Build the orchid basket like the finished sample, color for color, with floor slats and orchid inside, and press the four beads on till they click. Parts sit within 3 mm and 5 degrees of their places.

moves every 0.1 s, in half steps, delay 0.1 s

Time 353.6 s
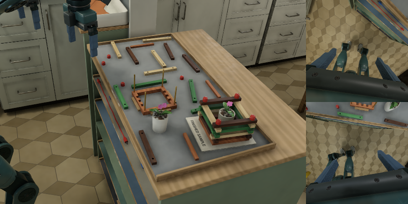C538 R457626479501600500567499426110e435555409 L396634538500600500567500426110e345592592

hold
B501500497
B504499491
B509497482
B513496472
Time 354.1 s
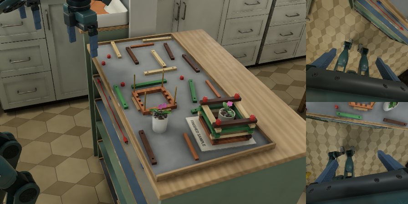C538 R458626476501600500565499424110e435555407 L399634537500600500565500424110e350592593

B517495463
B521494455
B524492447
B527491440
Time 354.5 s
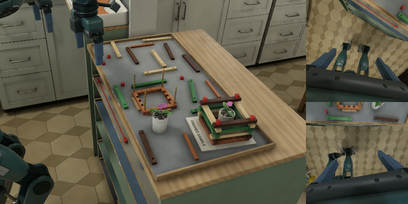C538 R466626464501600500555499416110e434555398 L415634532500600500554500416110e374592593

B530490435
B533489429
B535488425
B536487422
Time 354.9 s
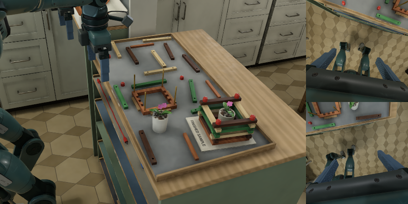C538 R473626445501600500539499408110e431555388 L436634521500600500538500407110e401592590

B536487420
B536487419
B536487419
B536487420
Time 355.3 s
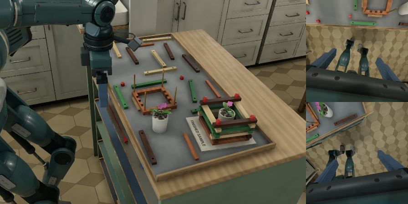C538 R478626419500600500515499401110e423555373 L460634501500600500515500401110e443592577

B536488422
B534489425
B532489430
B530490435
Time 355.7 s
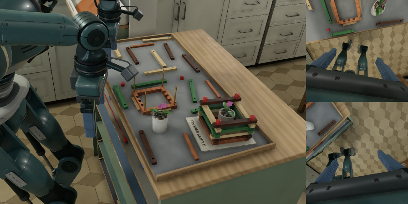C538 R476626390500600499490499401110e409555359 L480634475500600500489500401110e486592549

B527491440
B523492449
B520494456
B516495464
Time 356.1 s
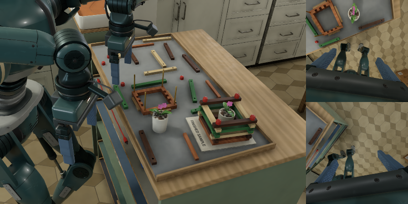C538 R470626373500600499474500404110e400555353 L488634456500600500473500404110e506592528

B512496473
B508498482
B504499491
hold
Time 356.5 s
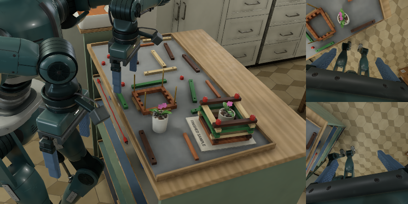C538 R468626367500600499468500405110e396555352 L490634448500600500467500406110e512592520

hold
hold
hold
L510500508500492500460
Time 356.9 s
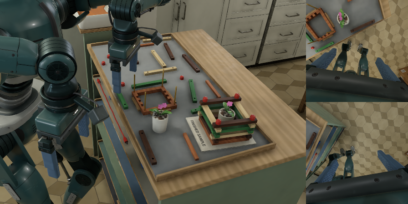C538 R467626367500600499468499405110e396555352 L490634448500600500467500406110e513592519

L522500519500484500460
L541500538500470500460
L557500552500458500460
L567500560500450500460
